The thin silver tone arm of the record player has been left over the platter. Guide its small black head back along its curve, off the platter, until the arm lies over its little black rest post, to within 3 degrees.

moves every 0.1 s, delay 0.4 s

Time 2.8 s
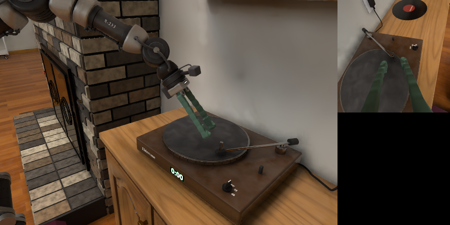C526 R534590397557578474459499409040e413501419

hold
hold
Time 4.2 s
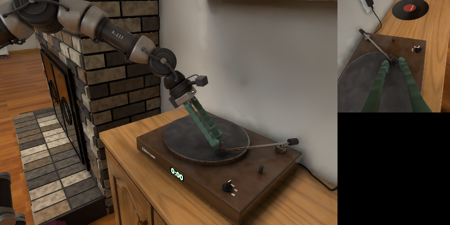C526 R540596395558577474459500409026e417508417

hold
R498499499500500500484
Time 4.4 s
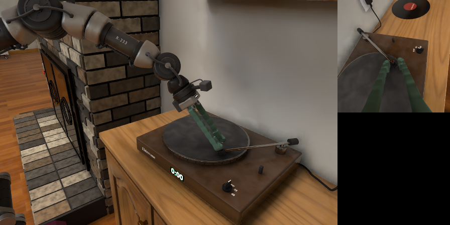C526 R542599394558577474459500409023e420512416

hold
hold
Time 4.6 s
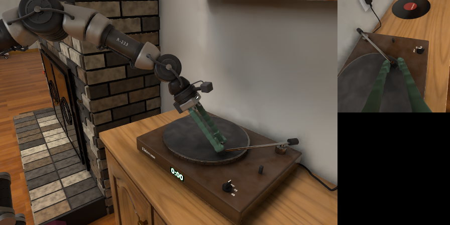C526 R542599394558577474459500409023e420513416

hold
hold
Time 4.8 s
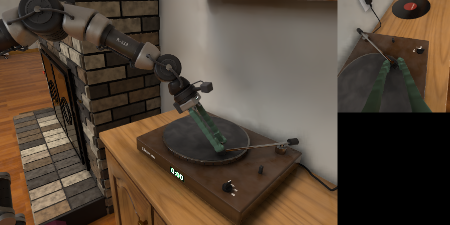C526 R542599394558577474459500409023e420513416

hold
R499498493500497499500
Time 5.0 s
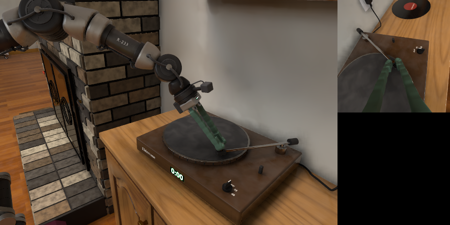C526 R542599394558577474459500409009e420513416

R501498486500493499500
R504499480500490500500
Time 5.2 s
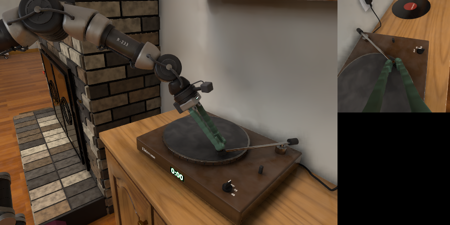C526 R542599394558577474459500409009e420513416

R505499477500488500500
R507499476500486500500
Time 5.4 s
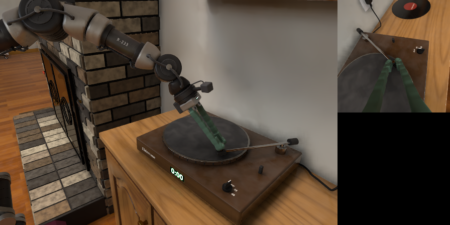C526 R542599394558577474459500409009e420513416

R509499475501485500500
R510499476501485500500
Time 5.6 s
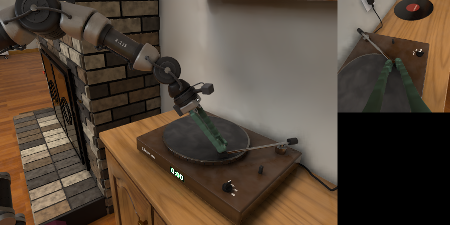C526 R543599391560577478465500406009e420512412

R511499477500486500500
R510499480500488500500
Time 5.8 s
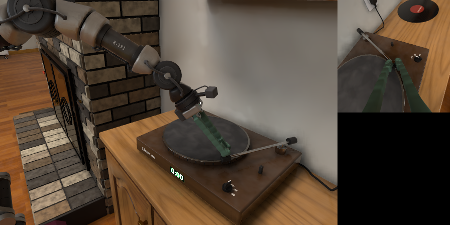C526 R545599386562576483475499403009e421510404

R509499483501490500500
R507499486500491499500
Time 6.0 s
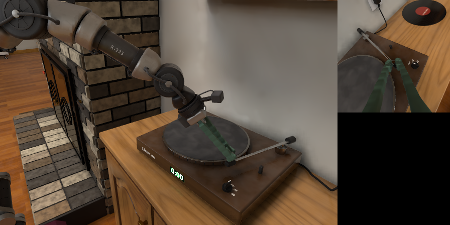C526 R547599381564577491486500401009e423510393

R504499489500493499500
R501499493
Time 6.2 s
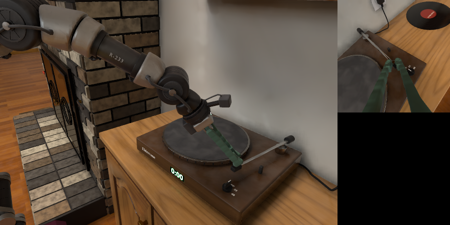C526 R550599376564577498497500400009e424513382

hold
hold
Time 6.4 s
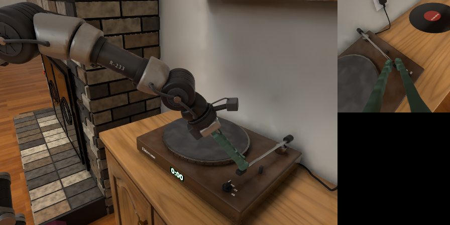C526 R552599373564577503504500400009e425517375

R496499498500500500517
hold
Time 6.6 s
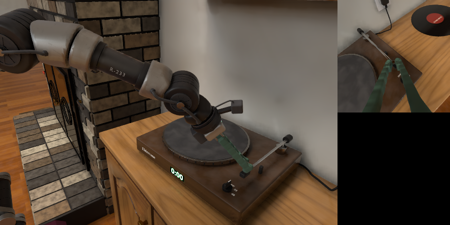C526 R554599371564577506509500400009e425520371

R497498499
hold
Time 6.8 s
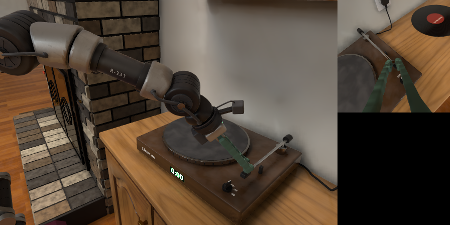C526 R554599371564577506509500400009e425521370

R496498499500500500519
R489490498
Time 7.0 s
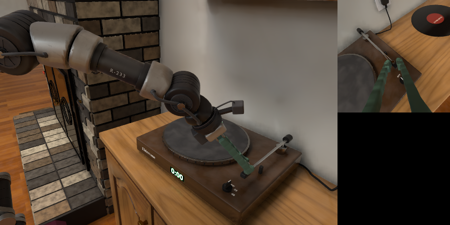C526 R553599371564577506509500400024e425521370

R481479497500500499535
R473468496
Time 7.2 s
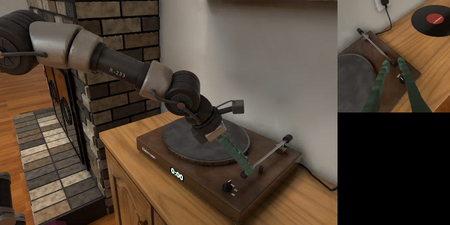C526 R554599371564577506509500400026e425521370

R468463496501500500537
R469463496
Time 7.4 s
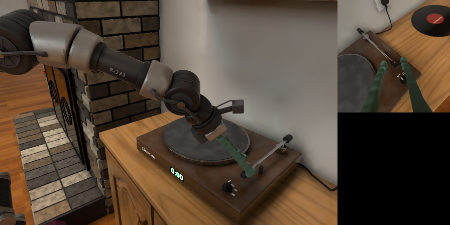C526 R553598371563577506509500400045e425521370

R474469496
R485483497500500501500
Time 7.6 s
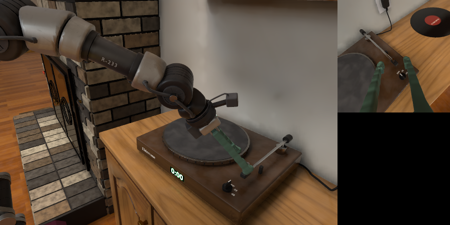C526 R549593370564576505509499400071e422514369

hold
hold
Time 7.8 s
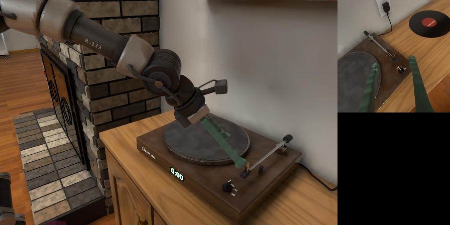C526 R542585370565576506509500400096e417503368

hold
hold
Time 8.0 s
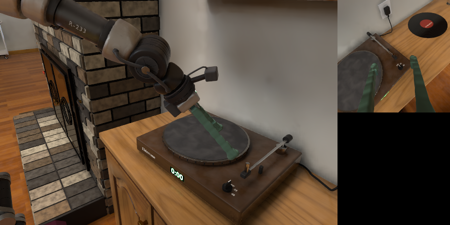C526 R537579369565576506509500400096e411496367

hold
hold
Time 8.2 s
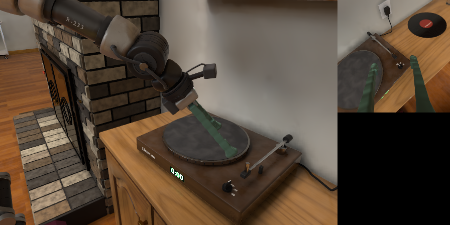C526 R537579369564577506509500400096e410494367

hold
hold
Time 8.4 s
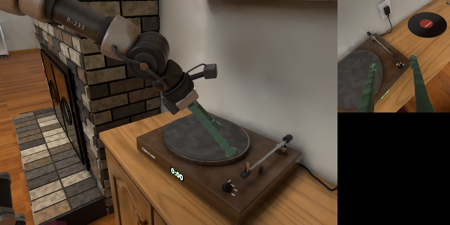C526 R537579369564577506509500400096e411494367

hold
hold
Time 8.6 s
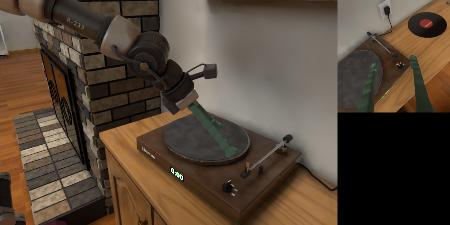C526 R537579369564577506509500400096e411494367

hold
hold
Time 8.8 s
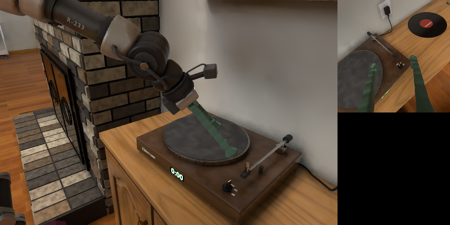C526 R537579369564577506509500400096e411494367

hold
hold
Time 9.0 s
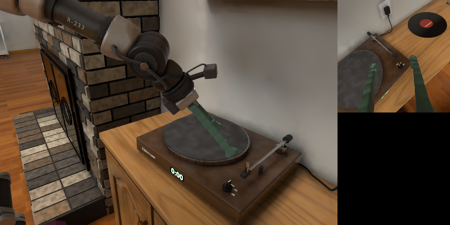C526 R537579369564577506509500400096e411494367

done
